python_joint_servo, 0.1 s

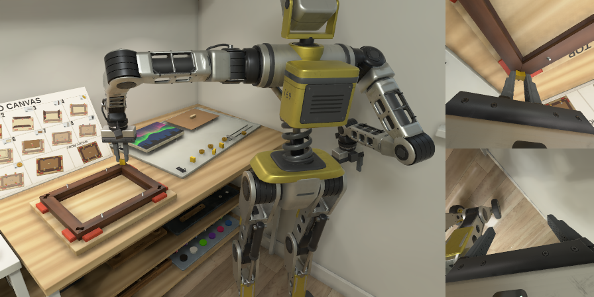R joints -52 12 5 135 0 -85 0, 113 -308 -16, -1 -20 -98, 11 -97 20, 110. L joints 75 105 -111 96 90 -55 -18, 216 573 71, -1 0 -100, 14 99 0, 19. Torso joints 485. Base. Camera -822 446 637, 86 -21 -46, -22 -98 4
right.servo_j([-0.907, 0.205, 0.091, 2.353, -0.001, -1.481, -0.004])
right.gripper.move(0.110)
left.servo_j([1.305, 1.834, -1.932, 1.680, 1.574, -0.957, -0.309])
left.gripper.move(0.019)
torso.move(0.485)
base.move(0.000, 0.000, 0.000)

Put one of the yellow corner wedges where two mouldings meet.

right.servo_j([-0.907, 0.206, 0.092, 2.354, -0.001, -1.482, -0.004])
left.servo_j([1.304, 1.835, -1.933, 1.686, 1.573, -0.953, -0.308])
left.gripper.move(0.000)
